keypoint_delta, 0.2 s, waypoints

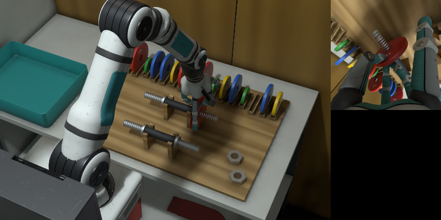R 71 1217 1182, 9 98 19, -89 0 45, 11, tips 0 -15 146, 100 -32 140, 7 11 147, -7 11 147, -89 -29 145. Base. Camera 1354, -2 73 69, 100 3 0

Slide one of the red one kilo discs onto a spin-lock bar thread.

R500493500500500499500500499t500500499i500500500m501500499r499500499l499500500 B500500500
